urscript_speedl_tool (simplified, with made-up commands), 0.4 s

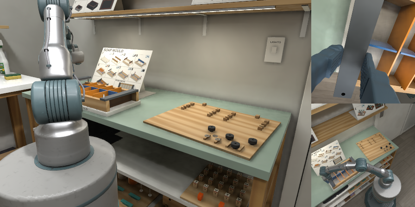R -473 249 1215, 10 99 -7, 81 -12 -58, 35. Base. Camera 359, 0 30 95, 100 -1 0

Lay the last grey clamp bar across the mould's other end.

speedl(in_tool([-0.001, -0.002, 0.010, 0.00, 0.00, 0.00]), a=5)
rq_move(183)
set_base([0.000, 0.000, 0.000])
